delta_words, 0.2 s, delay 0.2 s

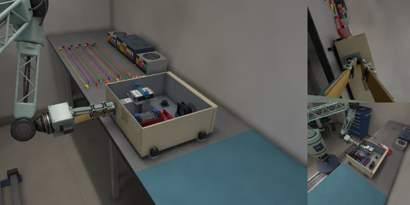R -167 618 954, 87 0 49, 21 -90 -37, 19. Base. Camera 1512, 2 52 85, 100 -5 0

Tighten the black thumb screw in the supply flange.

R right 0 tipaway 21 tipleft 12 close 11 B500500500
